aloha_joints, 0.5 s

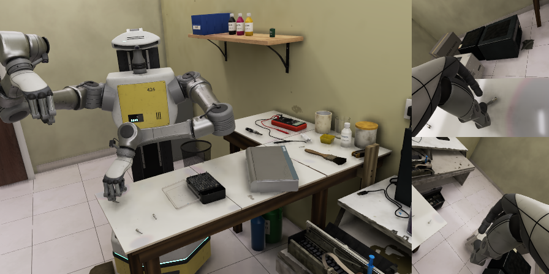R joints 84 57 -34 84 85 -93 11, 723 -261 372, 0 0 -100, 83 56 0, 5, tips 17 35 123, 18 66 124, 7 47 80, -11 43 72. L joints 79 26 -82 112 42 -71 76, 569 -132 23, 0 1 -100, -83 56 1, 5, tips 17 -36 122, 19 -66 124, 7 -47 80, -11 -44 72. Torso joints 524. Base. Camera 1689 17 649, -92 15 -36, 19 98 -6
[1.374, 0.458, -1.433, 1.955, 0.740, -1.240, 1.323, 0.05, 0.017, -0.036, 0.122, 0.019, -0.066, 0.124, 0.007, -0.047, 0.080, -0.011, -0.044, 0.072, 1.465, 0.991, -0.596, 1.472, 1.482, -1.620, 0.187, 0.04, 0.017, 0.035, 0.123, 0.018, 0.066, 0.124, 0.007, 0.047, 0.080, -0.011, 0.043, 0.072, 0.524, 0.000, 0.000, 0.000]

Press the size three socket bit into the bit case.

[1.336, 0.452, -1.453, 1.940, 0.690, -1.214, 1.319, 0.05, 0.017, -0.036, 0.122, 0.018, -0.066, 0.124, 0.007, -0.048, 0.080, -0.011, -0.044, 0.072, 1.465, 0.991, -0.596, 1.472, 1.482, -1.620, 0.187, 0.05, 0.017, 0.035, 0.123, 0.018, 0.066, 0.124, 0.007, 0.047, 0.080, -0.011, 0.043, 0.071, 0.524, 0.000, 0.000, 0.000]
